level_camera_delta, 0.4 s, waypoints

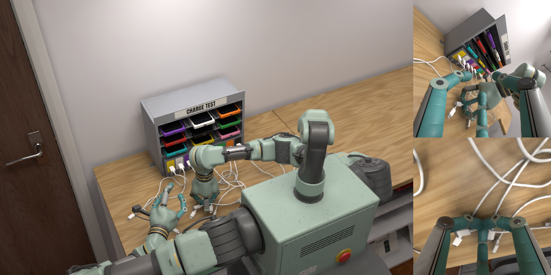R -46 1254 1069, 0 100 0, 90 0 -43, 0, tips 0 -6 132, 5 3 131, -6 5 132. L -153 1116 1008, 18 0 98, -1 -100 0, 44, tips 0 30 147, 26 -15 147, -26 -15 146. Base. Camera 1253, -2 66 75, 100 3 0

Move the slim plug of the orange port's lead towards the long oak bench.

R503491523499500500500t500511492i487492489m514490488 L500500500499500500499t500500500i500500500m500500500 B500500500
